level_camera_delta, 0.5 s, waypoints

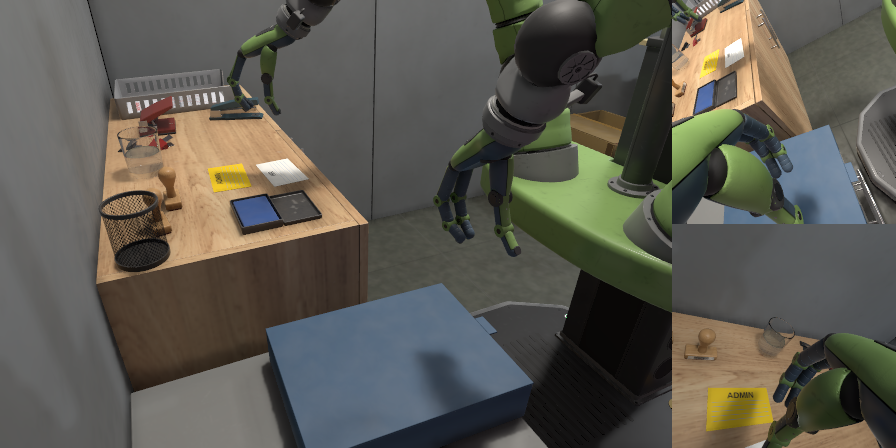R -151 257 906, -10 100 2, -97 -10 23, 44, tips 15 12 146, 23 70 144, 6 70 143. L 189 323 510, 13 97 -19, 53 -23 -81, 62, tips 16 -2 145, 23 -79 144, 6 -80 144. Camera 610, -1 51 86, 100 2 0

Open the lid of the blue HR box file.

R493513507501522504501t500499500i500500500m500500500 L515535519492547497499t500500500i500500500m500500500
